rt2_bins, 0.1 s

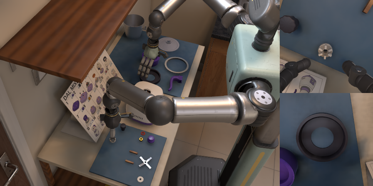R 476 -298 114, -1 -1 -100, 38 93 -1, 126, tips 0 -96 131, 23 94 134, 0 94 133, -23 94 134. L 606 155 80, 0 0 -100, -19 98 0, 46, tips 0 33 145, 23 -99 132, 0 -31 147, -23 -103 129. Base. Camera 428 989 1291, 5 -67 -74, -99 -13 5

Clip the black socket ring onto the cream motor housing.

0 128 124 121 128 128 127 0 128 128 128 128 128 128 128 128 128 128 128 128 128 128 128 128 128 128 162 128 128 128 128 128 128 128 128 128 128 128 128 128 128 128
